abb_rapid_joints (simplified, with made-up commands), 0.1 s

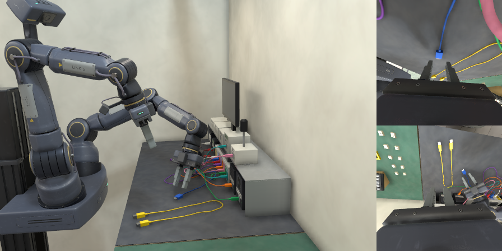R joints -104 17 -123 103 5 65 -34, 397 -308 273, 30 6 -95, -21 98 0, 20. L joints -8 70 36 63 -23 72 -90, 486 -118 53, -34 -37 -86, 74 -67 -1, 33. Torso joints 455. Base. Camera 448 -1214 521, 7 97 -22, 100 -8 -4
T_ROB_R: MoveAbsJ [-103.6,16.6,-122.5,102.7,5.0,64.5,-33.7], v10, fine, tool0;
T_ROB_R: g_MoveTo 19.9;
T_ROB_L: MoveAbsJ [-8.3,69.5,35.7,62.9,-22.7,71.8,-90.2], v10, fine, tool0;
T_ROB_L: g_MoveTo 32.9;
Set_torso [455.1];
Set_base [0.0,0.0,0.0];

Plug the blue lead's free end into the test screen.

T_ROB_L: MoveAbsJ [-8.0,69.8,35.5,63.3,-22.8,71.1,-90.3], v20, fine, tool0;
